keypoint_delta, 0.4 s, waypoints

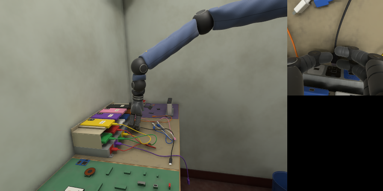R -62 377 778, -11 99 13, -21 10 -97, 5, tips 0 -17 160, 15 8 162, -15 14 161. Base. Camera 1200, -1 23 97, 100 5 0

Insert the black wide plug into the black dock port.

R496502499483497500486496510t500508495i500493495m500492496 B500500500
